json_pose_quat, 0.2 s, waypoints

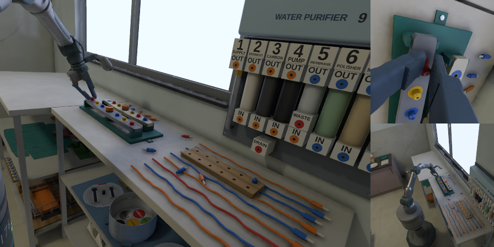R 422 626 911, 39 9 -92, 89 21 40, 11. Base. Camera 292 -493 1197, 50 80 -33, 87 -48 15
{"arm": {"position": [0.422, 0.626, 0.911], "rotation": [0.128, 0.609, 0.767, 0.161], "gripper": 0.011}, "base": [0.000, 0.000, 0.000]}

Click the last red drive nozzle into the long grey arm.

{"arm": {"position": [0.421, 0.627, 0.902], "rotation": [0.125, 0.609, 0.767, 0.161], "gripper": 0.009}}
